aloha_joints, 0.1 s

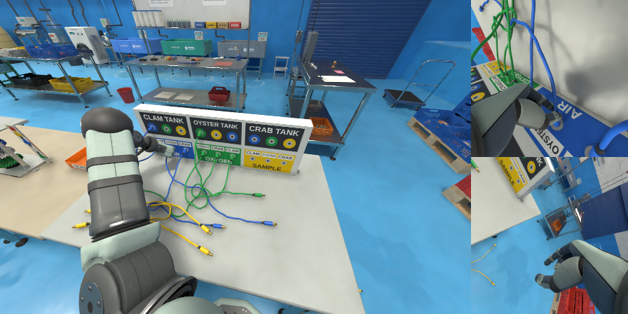R joints 152 54 64 108 75 -15 -64, 475 -271 1078, 8 -19 -98, 91 42 -1, 11, tips 13 22 104, 13 56 105, 5 36 62, -8 34 55. L joints 138 46 -61 74 -62 -14 -121, 421 653 878, 56 55 -61, -38 83 40, 0, tips 14 -30 105, 15 -45 106, 6 -38 53, -9 -36 48. Torso joints 628. Base. Head 35 41. Camera 119 49 1369, 61 43 -66, 57 -82 0
[2.412, 0.801, -1.065, 1.287, -1.084, -0.247, -2.114, 0.00, 0.014, -0.030, 0.105, 0.015, -0.045, 0.106, 0.006, -0.038, 0.053, -0.009, -0.036, 0.048, 2.650, 0.940, 1.115, 1.882, 1.305, -0.261, -1.117, 0.14, 0.013, 0.022, 0.104, 0.013, 0.056, 0.105, 0.005, 0.036, 0.062, -0.008, 0.034, 0.055, 0.628, 0.000, 0.000, 0.000, 0.610, 0.723]

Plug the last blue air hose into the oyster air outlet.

[2.411, 0.804, -1.063, 1.284, -1.088, -0.240, -2.119, 0.03, 0.012, -0.024, 0.105, 0.013, -0.055, 0.106, 0.006, -0.038, 0.058, -0.009, -0.034, 0.054, 2.650, 0.939, 1.115, 1.882, 1.305, -0.260, -1.117, 0.14, 0.013, 0.022, 0.104, 0.013, 0.057, 0.105, 0.005, 0.037, 0.063, -0.008, 0.034, 0.055, 0.628, 0.000, 0.000, 0.000, 0.609, 0.723]
